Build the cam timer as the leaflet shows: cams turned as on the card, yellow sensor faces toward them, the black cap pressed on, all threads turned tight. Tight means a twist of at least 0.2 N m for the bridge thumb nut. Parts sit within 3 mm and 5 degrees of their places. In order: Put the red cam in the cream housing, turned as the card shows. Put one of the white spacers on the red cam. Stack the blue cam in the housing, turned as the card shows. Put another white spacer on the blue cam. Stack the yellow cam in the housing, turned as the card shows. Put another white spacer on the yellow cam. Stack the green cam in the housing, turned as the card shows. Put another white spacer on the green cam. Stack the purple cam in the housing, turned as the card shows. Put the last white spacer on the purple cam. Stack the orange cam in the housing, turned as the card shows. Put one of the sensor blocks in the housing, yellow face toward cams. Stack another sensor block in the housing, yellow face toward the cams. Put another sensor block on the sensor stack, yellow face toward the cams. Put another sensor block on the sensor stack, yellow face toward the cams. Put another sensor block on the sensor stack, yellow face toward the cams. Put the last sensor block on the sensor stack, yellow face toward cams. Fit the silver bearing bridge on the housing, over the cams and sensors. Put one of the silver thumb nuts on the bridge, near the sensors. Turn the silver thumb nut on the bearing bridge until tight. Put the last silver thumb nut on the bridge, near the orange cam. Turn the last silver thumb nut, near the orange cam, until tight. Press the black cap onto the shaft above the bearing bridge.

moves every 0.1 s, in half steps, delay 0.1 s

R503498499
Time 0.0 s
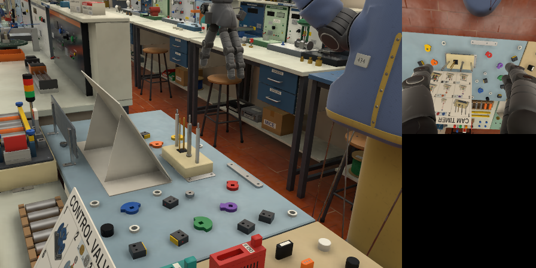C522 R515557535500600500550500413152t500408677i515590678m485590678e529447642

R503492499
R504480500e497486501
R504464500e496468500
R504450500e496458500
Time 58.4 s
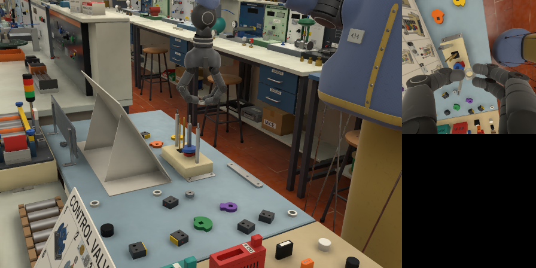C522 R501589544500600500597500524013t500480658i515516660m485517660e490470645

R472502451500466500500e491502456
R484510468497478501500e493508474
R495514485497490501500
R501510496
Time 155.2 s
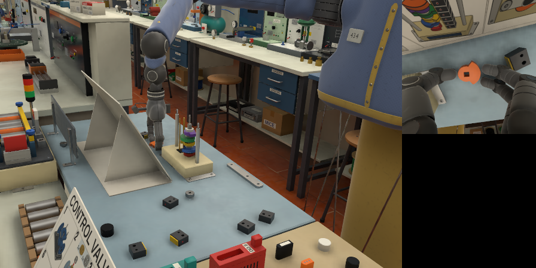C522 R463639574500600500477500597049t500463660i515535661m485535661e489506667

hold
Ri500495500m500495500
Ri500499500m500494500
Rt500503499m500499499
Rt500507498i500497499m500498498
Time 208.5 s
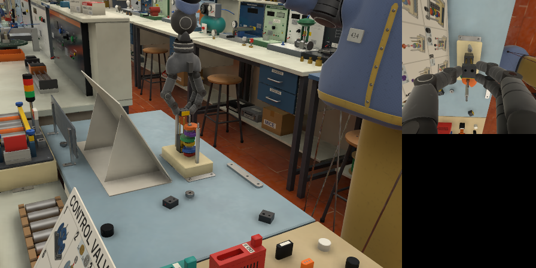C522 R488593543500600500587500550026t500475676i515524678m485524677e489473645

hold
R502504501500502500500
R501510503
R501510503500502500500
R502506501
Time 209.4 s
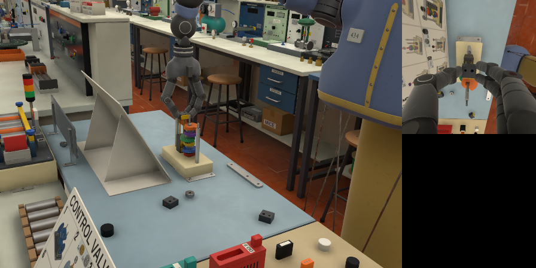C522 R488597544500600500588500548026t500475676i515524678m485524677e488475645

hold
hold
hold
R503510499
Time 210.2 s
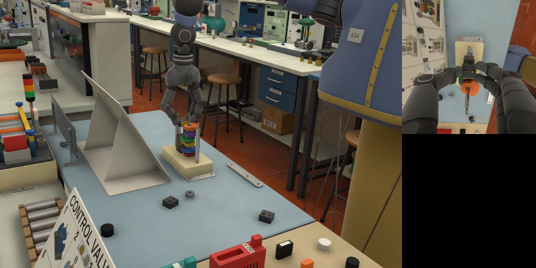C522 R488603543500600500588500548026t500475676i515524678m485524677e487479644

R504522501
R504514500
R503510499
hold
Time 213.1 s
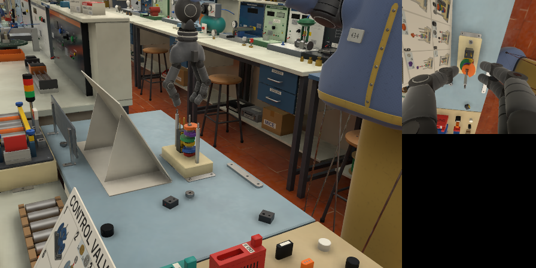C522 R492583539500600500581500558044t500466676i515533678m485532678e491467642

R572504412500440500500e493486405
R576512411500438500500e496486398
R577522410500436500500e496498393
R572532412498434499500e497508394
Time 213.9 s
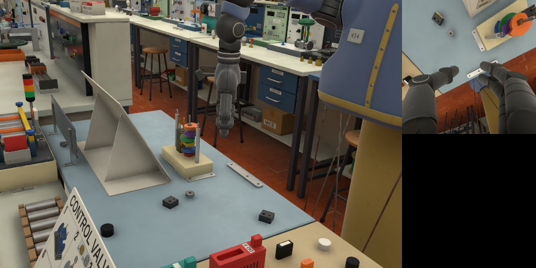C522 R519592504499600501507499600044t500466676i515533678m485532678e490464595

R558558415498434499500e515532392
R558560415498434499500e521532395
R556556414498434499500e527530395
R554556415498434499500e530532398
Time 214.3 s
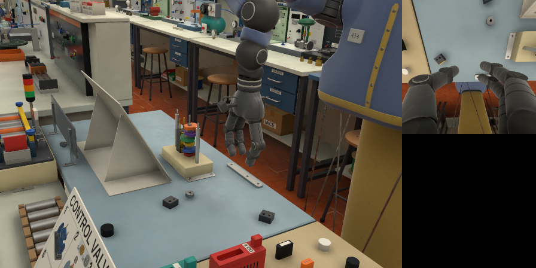C522 R531605485500600501458499591044t500466676i515533678m485532678e494470569

R550552420498440499500e534530406
R543550431498448499500
R532548450496460500500
R521546467497474501500
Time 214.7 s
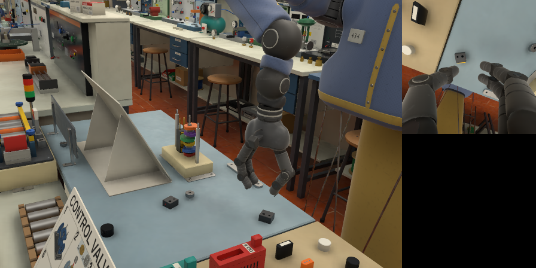C522 R542617467500600502421499561044t500466676i515533678m485532678e502476547

R513538483498488499500
R505526493498496499500
R500512500
hold
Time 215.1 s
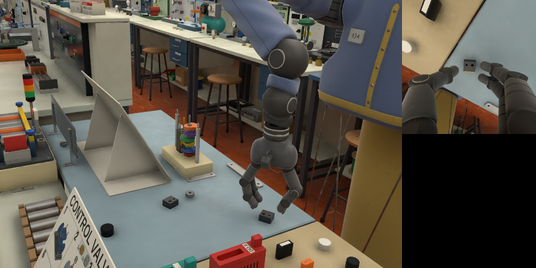C522 R546627461500600501411500546044t500466676i515533678m485532678e504481541

R503498499499500502500
R503498499
hold
R502504501
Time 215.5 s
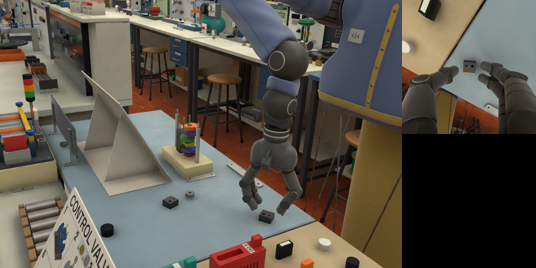C522 R546628461500600500411500546044t500466676i515533678m485532678e504482541

R500510500
R500516500500502500500
R500518500
R503516499
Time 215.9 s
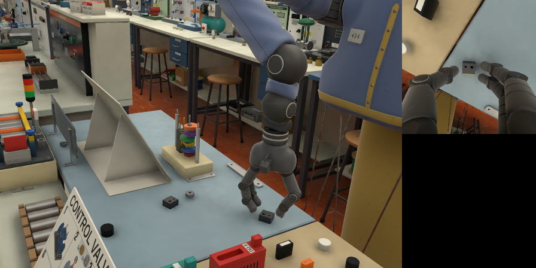C522 R546630461500600500412500547044t500466676i515533678m485532678e504484540

R503514499
R503512499
R503508499
hold
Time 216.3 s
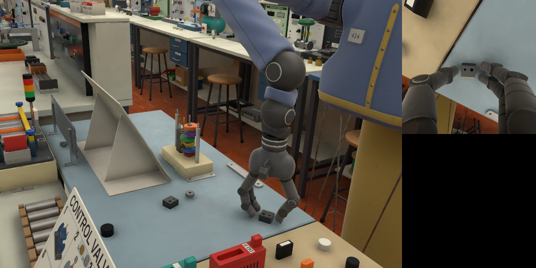C522 R546634461500600500412500547044t500466676i515533678m485532678e504486540

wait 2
Rt500504500i500495500m500496500
hold
Rt500504500i500495500
Rt500504500i500495500m500496500
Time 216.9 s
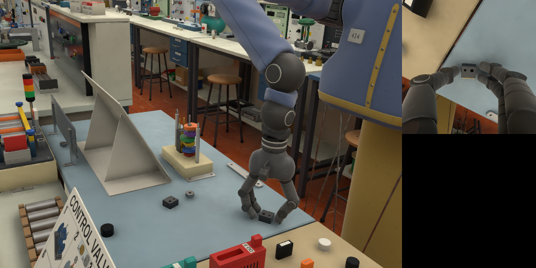C522 R546635461500600500412500547040t500468676i515531678m485531678e504487539

Rt500504500i500495500m500496500
Rt500504500i500495500
Rt500504500i500495500m500496500
Rt500499500i500501500m500496500
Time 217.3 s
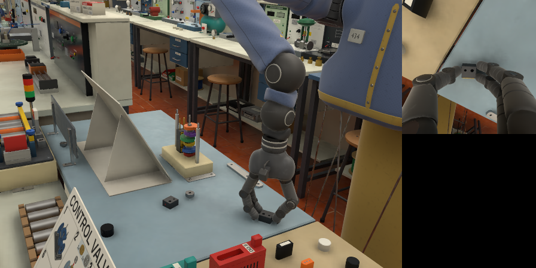C522 R546635461500600500412500547031t500472676i515525678m485526678e504487539

Rt500503499i500497499m500498500
Rt500511496i500491497m500494498
Rt500519493i500486495m500489496
Rt500520493i500485495m500487495
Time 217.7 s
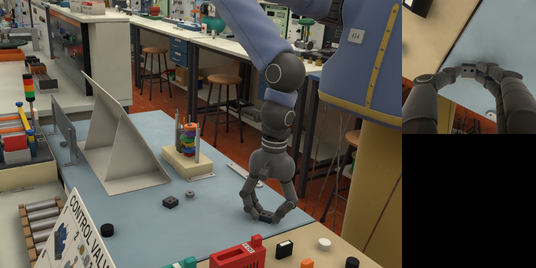C522 R546635461500600500412500547027t500474676i515524678m485524678e504487539

R502490501i500485495
R501476503500502500500m500487496
R497456514500508500500
R489440528500520500500
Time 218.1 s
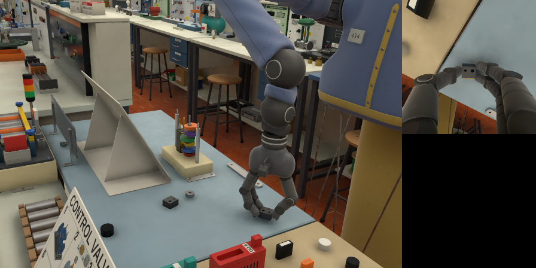C522 R545631461500600500412500548026t500475676i515524678m485524677e504485540

R477432549500534500500e476460564
R467434571500546500500e465462587
R460434583502556501500e462466599
R457436591503560499500e463470608
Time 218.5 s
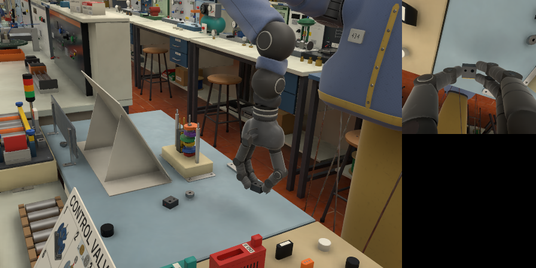C522 R541619471500600499426500567026t500475676i515524678m485524677e498477554

R458436589503560499500
R458434589502560501500
R458434589502560501500
R457434591503560499500e488468617
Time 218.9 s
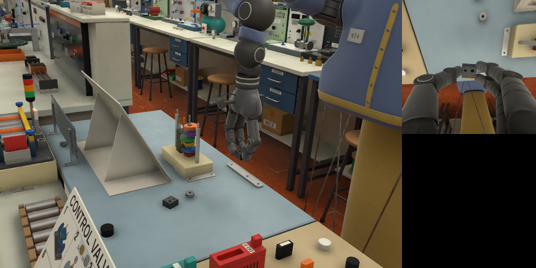C522 R530604494499600499468501595026t500475676i515524678m485524678e491470579

R455436590503562499500
R453440589503562499500
R447448589503564499500
R441458589504566501500e501492616
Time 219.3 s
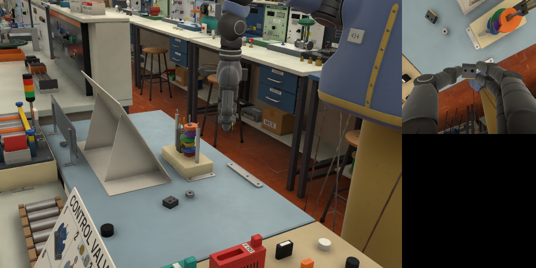C522 R519591513500600499514501599026t500475676i515524678m485524678e489464606

R431472587504568501500e504500608
R424486582504568500500e502514601
R421500573503566499500e502524591
R425510563502560501500
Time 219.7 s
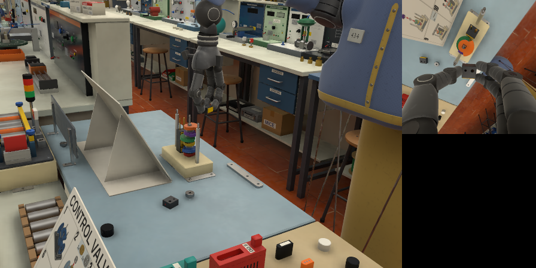C522 R506586530500600499555500583026t500475676i515524678m485524678e490464631

R436516550502550501500
R449520538501540503500
R465522525503528503500
R482520513501514503500
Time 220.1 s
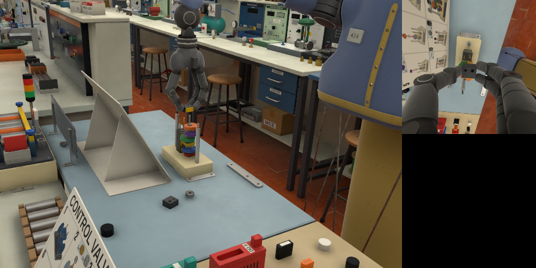C522 R490590542500600499584500554026t500475676i515524678m485524678e490470645

R494514504502506501500
hold
R503498499499500502500t500517494m500486495
hold
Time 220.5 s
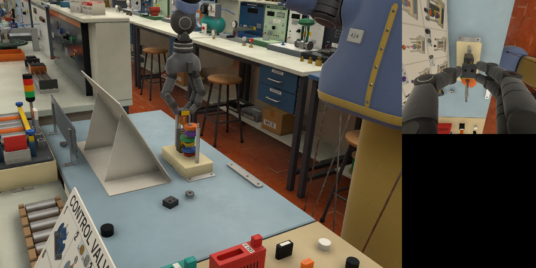C522 R488593544500600500587499549026t500475676i515524678m485524678e489473645

hold
R503504499
R503512497e498506495
R503512497500502500500
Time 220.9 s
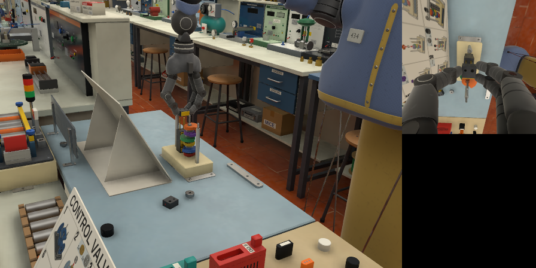C522 R488594544500600500587500550026t500475676i515524678m485524677e489473646

R503506499
R502506501
R502508501
R504510500
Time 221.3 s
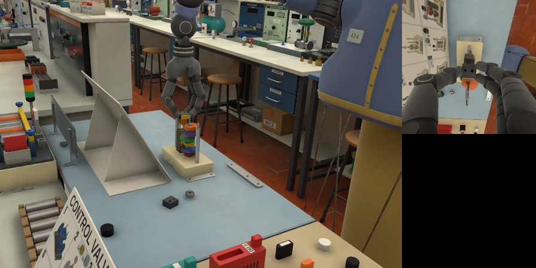C522 R488596543500600500587500549026t500475676i515524678m485524677e489474645

R504510500
hold
hold
hold
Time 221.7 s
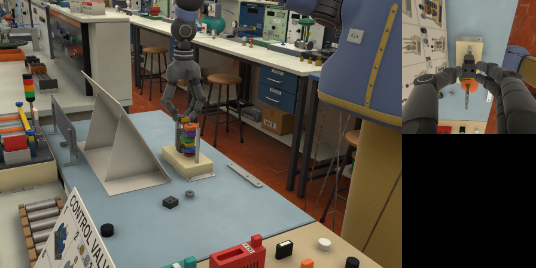C522 R488599543500600500587500549026t500475676i515524678m485524677e488475644

R503510499
R503522497
R503528499
R503524499
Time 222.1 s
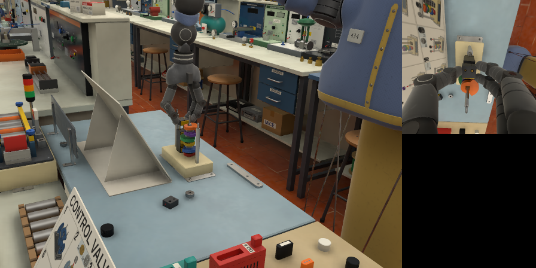C522 R488602543500600500587500549026t500475676i515524678m485524677e488477644

R504518500
R503510499
R503504499
hold
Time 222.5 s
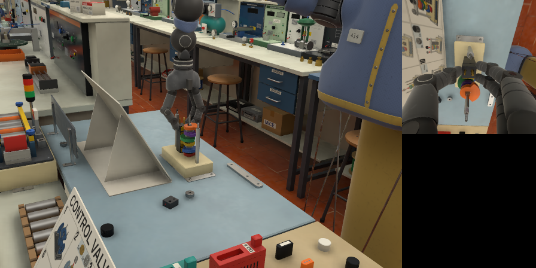C522 R488606543500600500587500549026t500475676i515524678m485524677e487480643

R503498499
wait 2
Rt500513496i500489497m500489497
Rt500505499i500496499m500496499
Rt500499500i500501500m500501500
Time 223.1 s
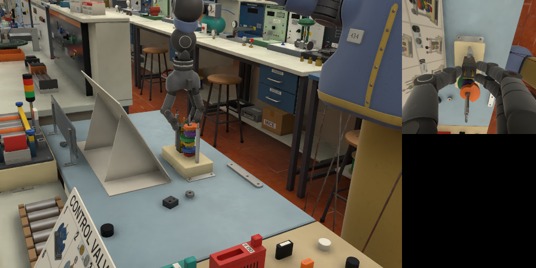C522 R488606543500600500587500549026t500475676i515524678m485524677e487480643

Rt500498500i500502500m500502500
Rt500497500i500503500m500503500
Rt500496500i500504500m500504500
Rt500494500i500507500m500506500
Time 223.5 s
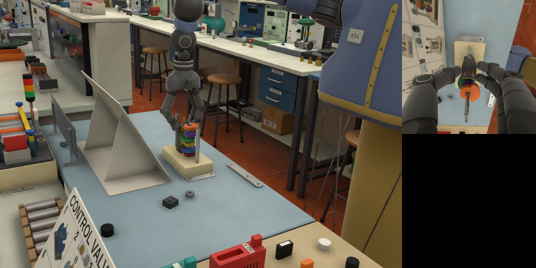C522 R488606543500600500587500549032t500472676i515526678m485526678e487480643

hold
Ri500504500
hold
Rt500499500m500501500
hold
R504494500
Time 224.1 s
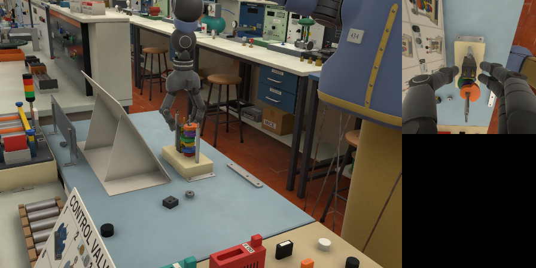C522 R488606543500600500587500549043t500466676i515533678m485532678e487480643

R504482500e504488501
R503464499
R503438497
R503420497
